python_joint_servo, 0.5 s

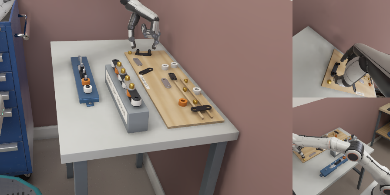R joints -31 42 57 -58 75 28, 764 285 905, -5 -24 -97, 98 -18 0, 43, tips 21 22 177, 22 111 178, 9 61 105, -14 57 94, -31 55 85. Torso joints 364. Base. Camera 373 -928 1392, 28 81 -51, 96 -28 8
arm.servo_j([-0.541, 0.728, 1.003, -1.015, 1.310, 0.481])
arm.gripper.move(0.043)
arm.move_thumb(0.021, 0.022, 0.177)
arm.move_index(0.022, 0.111, 0.178)
arm.move_middle(0.009, 0.061, 0.105)
arm.move_ring(-0.014, 0.057, 0.094)
arm.move_little(-0.031, 0.055, 0.085)
torso.move(0.364)
base.move(0.000, 0.000, 0.000)

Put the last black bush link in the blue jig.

arm.servo_j([-0.543, 0.728, 1.047, -1.021, 1.264, 0.533])
arm.move_little(-0.030, 0.055, 0.084)
